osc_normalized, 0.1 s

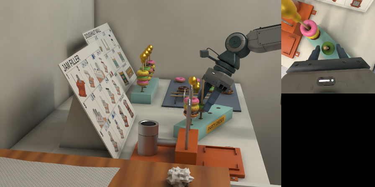R 594 233 85, 50 13 -85, 20 -98 -3, 56. Base. Camera 923 1522 485, -9 -96 -27, -100 9 2

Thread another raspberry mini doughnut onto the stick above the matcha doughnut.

[-0.021, -0.004, 0.018, 0.000, 0.000, 0.000, -0.01, 0.000, 0.000, 0.000]
